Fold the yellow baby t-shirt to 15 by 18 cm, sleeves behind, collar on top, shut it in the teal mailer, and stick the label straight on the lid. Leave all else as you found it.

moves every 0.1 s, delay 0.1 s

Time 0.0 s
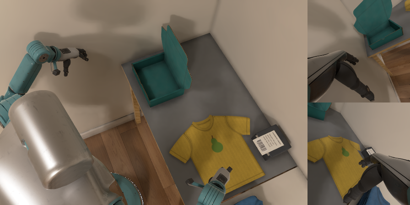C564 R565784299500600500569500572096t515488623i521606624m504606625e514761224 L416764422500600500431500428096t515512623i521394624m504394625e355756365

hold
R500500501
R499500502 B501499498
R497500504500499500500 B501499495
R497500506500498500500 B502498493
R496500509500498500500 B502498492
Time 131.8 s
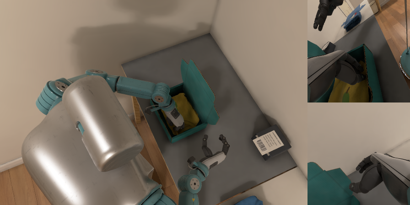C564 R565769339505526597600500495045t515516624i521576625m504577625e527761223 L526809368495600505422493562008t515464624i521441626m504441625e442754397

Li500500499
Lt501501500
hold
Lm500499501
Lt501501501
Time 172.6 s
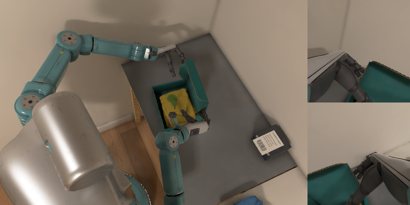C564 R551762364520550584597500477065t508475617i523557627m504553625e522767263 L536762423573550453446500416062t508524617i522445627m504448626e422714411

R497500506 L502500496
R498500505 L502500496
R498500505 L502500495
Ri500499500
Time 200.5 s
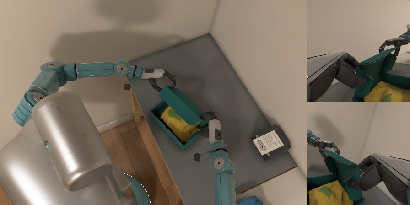C564 R554769357466571562529446579034t515522625i521571625m504571625e555739238 L519769394560570461420555476030t515476625i521431625m504432626e401744398

Lt500498500
Rt501503500i500498500m500499500
Rt501507499i500496499m500498499
Rt501511499i500493499m500496499
R498502499501500499500t501509499i500494499 L499502498501500498500i500503500
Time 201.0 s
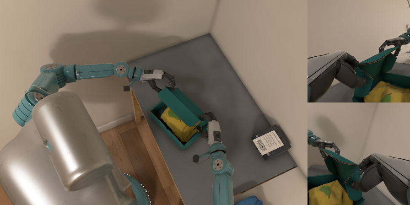C564 R553770356467571563528444578033t515522624i521571625m504571625e554741237 L519769394560570462420556477030t515476625i521431625m504432626e401745397

R496503498502500497500 L497503497502500497500t500497499
R495504497504500496500t501503499 L496505496503500496500
R494505497504500496500t501502500i500497500 L496506496504500496500t500497499
R493507497504500496500t501500500i500498500 L496507495505501495500i499502500
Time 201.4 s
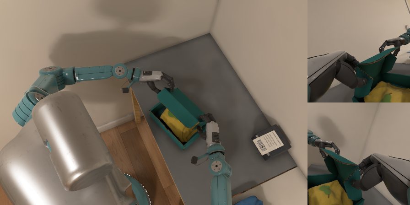C564 R552770356469570565526441576026t514527624i521569625m504567624e551743236 L518770393563569464423560478029t515476624i521431626m504432626e399747395

R493507497505500495500m500501501 L496507494505500494500
R493508496506500494500t502500500i500499500 L495508494505500494500
R493509496506500494500 L495508495505500494500
R493509496505500494500t502500500 L496509495505500494500t501497500
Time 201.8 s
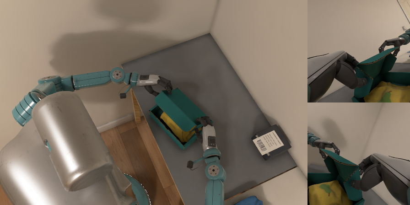C564 R550773354475567570521434572028t514526624i521569625m504568625e544751234 L516773391568566468428567483029t514476624i521431626m504432626e397754387

R494509496505500494500t501499500i499500500 L495509495506500494500t501496500
R494509496505500494500 L496509496506500495500
R495509496505500495500 L496509496505500495500i501502499
R495509497505500495500 L497509496504500495500
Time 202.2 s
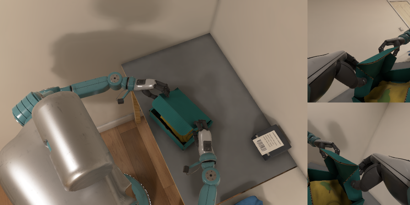C564 R548776352481564575515427566029t514525624i521569626m504568625e534759233 L514776389574562474434574489029t515475624i520431626m504432626e396761378

R496508498505500495500i501499500 L497508496504500495500
R497507498504500496500t501499501i501501500m500502500 L497507497504500496500t501497499
R497506499503500497500 L498505498503500497500
L499503499
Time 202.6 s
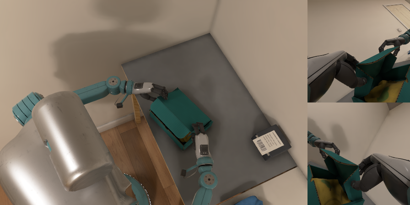C564 R546779351485560579510422561030t514524624i521569626m504569625e525765234 L512779388578558477439579494028t515475624i521431625m504432626e397765371

L500501499500500499500
R500501500
Rt502500500i500501500 Lt502498500
hold
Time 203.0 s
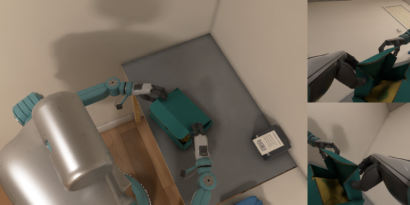C564 R546780350486559580509421560032t514523625i521570626m504570625e523765234 L512780388579557478440580495029t515475624i521431625m504432626e397766369

hold
R499502500501500499500t502499500 L500502499501500499500
R498504499503500497500 L499505498503500497500i499503500
R496506499504500496500t502499500 L498507497503500496500t501497500e502505490
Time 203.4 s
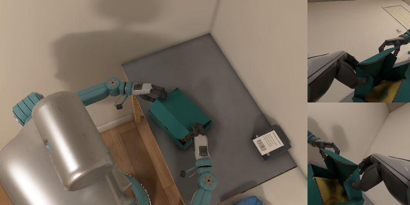C564 R546780350486559580508420560033t514523624i521571626m504570625e522766234 L512780388579557478441581495029t515475624i521431625m504432626e397766369

R496507498504500496500t503499500 L497508497504500496500
R496508498504500495500t503500500 L497508497504500495500
R496509498505500495500 L498509497504500495500
R497508498505500495500 L498509497505500495500
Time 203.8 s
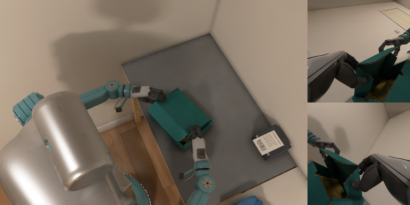C564 R545783349490555583503417555034t515522624i521571626m504570625e516769236 L511783387583553481446584500029t515475625i521431626m504432626e398769364

R497508499504500496500t503501500 L498509497505500495500
R497507499503500496500 L499508498503500496500i501502499
R498506499503500497500 L499506499502500497500
L500504499
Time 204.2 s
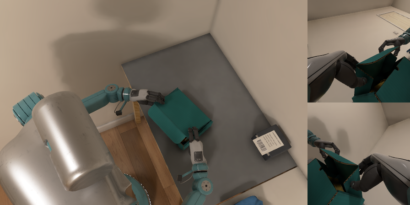C564 R544786349493550586497414550034t515522624i521571626m504570625e511771239 L510786386587548484453588505028t515475625i521431626m504432626e401771359

hold
Rt502501500 L501501499501500500500
hold
Rt502502500 L501501500500500500500t501498499
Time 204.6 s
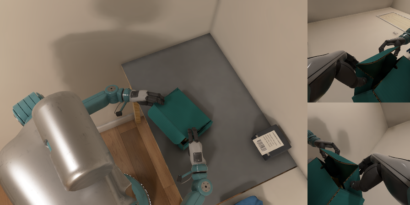C564 R544787348494549587496413549034t515522624i521571626m504570625e510771239 L510787386587547485454588507028t515475625i521431625m504432626e401771358

hold
L500500500
L499500502
L499500504i499502500
L498500505
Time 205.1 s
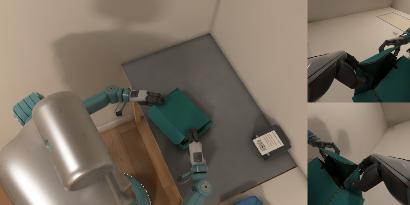C564 R544787348494549587496413549033t515523624i521571626m504570625e510771239 L510787386587547485454589507029t515475624i522431625m504432626e401771358

L497500506
Rt501501500 L497500506
L497499506
L496498506t500499501i500504500
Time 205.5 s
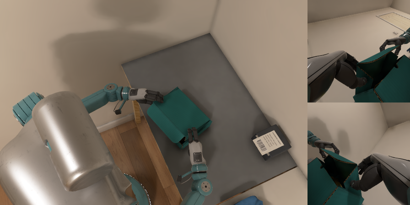C564 R544787348494549587496413549032t516523624i521571626m504570625e510771239 L509787388587547485454588507029t515475624i521430626m504432626e401770359

L496498506
L497498504i500503499
Rt500500501 L497497504
L496496502t500499499i501502499
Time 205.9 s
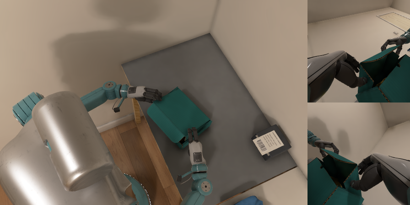C564 R544787349494549587496413549032t516524624i521571626m504570625e510771239 L507786391587547485454588507028t515475625i521432626m504432626e400770361

Rt499500500 L496496501500499501500i501500500
L496493500500497502500t500501500i500498501
Rt499500499 L496490498500496503500t500501500i500497501
Rt500499500 L498492498500497502500
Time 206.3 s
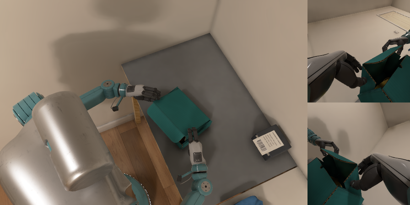C564 R544787349494549587496413549032t515524625i521571626m504570625e510771239 L505784391587548487452588506027t515474624i521433625m504432626e397770361

Rt500499500i500499500 L499497499i500499500
hold
hold
L497491498499497502500t500503500i500498500m500497500e488496503
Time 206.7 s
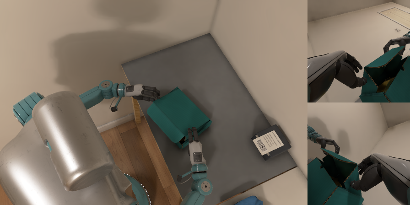C564 R544787349494549587496413549033t515523625i521571626m504570625e510771239 L505782391586550489451587504028t515475624i521431626m504432626e395769360

L495483496499495504500t500506500i500494500m500494500
Ri499499499 L494481494499494505500i500495500
L494484495500493505500
L496489494500493506500
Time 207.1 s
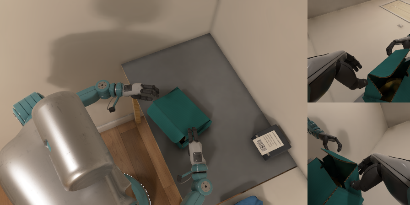C564 R544787349494549587496413549033t515523625i521571625m504570625e510771239 L503776389584555495445584499039t515480624i521426626m504426626e388767362

L499493492499492506500
Ri500499500 L503495488499492505500
L505494484499493504500e493463554
Ri501498500 L504495483499492505500e503460558
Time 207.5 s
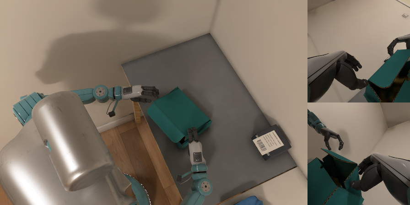C564 R544787349494549587496413549033t515523625i520571625m504570625e510771240 L503773385579561503439579492040t515481624i521426626m504426626e380759372

L503499482499490507500
L505501478499490508500
Ri500499500 L507500476499491508500
L508500478499492508500
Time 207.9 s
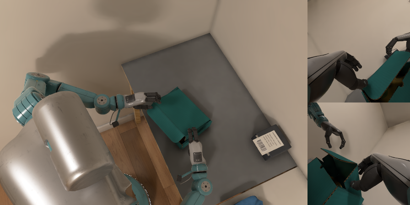C564 R544787349494549587496413549033t515523625i521571625m504570625e510771239 L504772377571569513434572482040t515481624i521426626m504426626e384748389

L509500480500492507500
L508500481500493506500
L508500483499495505500
Ri500498501 L508502486499496503500
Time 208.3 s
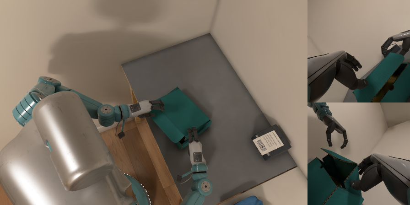C564 R544787349494549587496413549033t515523625i521571625m504570625e510771239 L507773369562576520429566474040t515481624i521426626m504426626e393754387

L509503488500496502500
Ri500498500 L509505489500497503500
L509506490500497503500e514512486
L509506491500497502500e512512483
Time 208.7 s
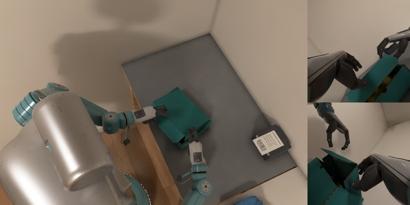C564 R544787349494549587496413549033t515523625i521571626m504570625e510771239 L511774364558578523428562470040t515481624i521426626m504426626e401759383

L509507491500497502500
L509507492499498502500
L508506493499498502500
L507505494500498501500
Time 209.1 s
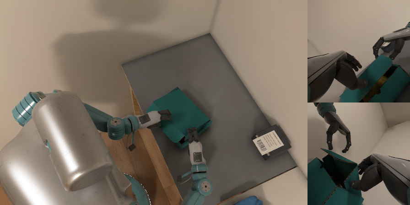C564 R544787349494549587496413549033t515523625i521571626m504570625e510771239 L515777360555580524427560466040t515481624i521426626m504426626e406763377

L507505494500498501500
L505504496
Ri500499499
hold
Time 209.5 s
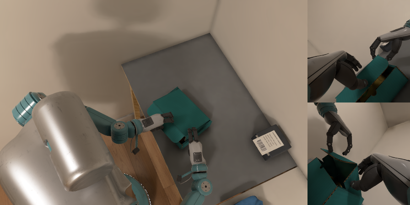C564 R544787349494549587496413549033t515523625i521571626m504570625e510771239 L517779358553581526427559465040t515481624i521426626m504426626e410765373

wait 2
R501500499
R501499497
R502499496
R503499496
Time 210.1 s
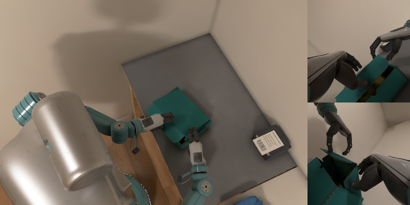C564 R544787348494549587496413549033t515523625i521571625m504570625e510771239 L517779358553581525427559465040t515481624i521426626m504426626e410765373

R504498496i500499500
R504498496i500500501
R504498497
R504498497i500501500e505498496
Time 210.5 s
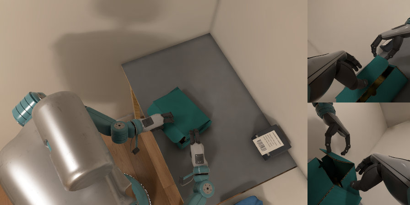C564 R545786346494549587496413549032t515523625i521570625m504570625e511771238 L517779358553581525427559465040t515481624i521426626m504426626e410765373

R505497497
R505496498
R505496499498502500500
R505496500496503501500
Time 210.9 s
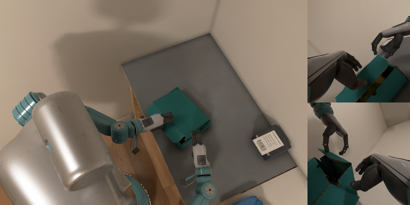C564 R547785345494549587496413549033t515523625i521571625m504570625e512770237 L517779358553581525427559465040t515481624i521426626m504426626e410765373

R503497500
hold
hold
hold
Re495502503
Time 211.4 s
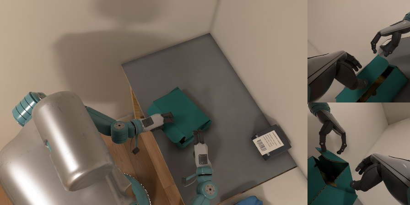C564 R549784345496552585498415552033t515523625i521571625m504570625e514769235 L517779358553581525427559465040t515481624i521426626m504426626e410765373

Re490504506
R501499500499501500500t500504500i500498500m500497500e490504506
R504497501497503501500t500505500i500496500m500495500
R507494501495505502500t500505500m500495500
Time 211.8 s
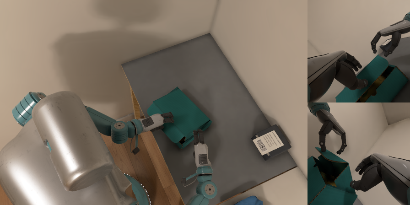C564 R549783345496553585499415552032t515523625i521571625m504570625e511770237 L517779358553581525427559465040t515481624i521426626m504426626e410765373

R510492502493506503500t500505500i500496500m500495500
R511492503492506503500t500505500i500496500m500495500
R512492504492506503500i500496500m500495500
R512492504492506503500t500504500i500496500m500495500
